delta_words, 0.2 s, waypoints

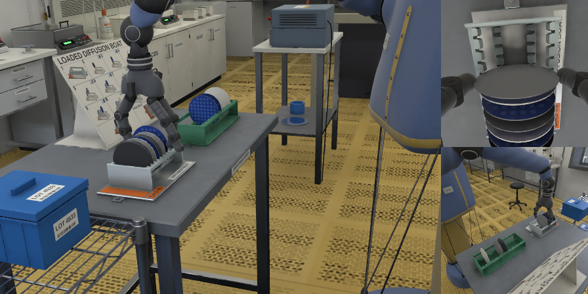R -200 411 1223, 0 100 1, 88 0 -47, 116, tips 0 -57 177, 15 59 179, -15 103 172. Base. Camera 505, -1 34 94, 100 4 0

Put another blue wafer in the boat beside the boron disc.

R down 10 tipaway 0 close 15t500505500i500494500m500500500 B500500500
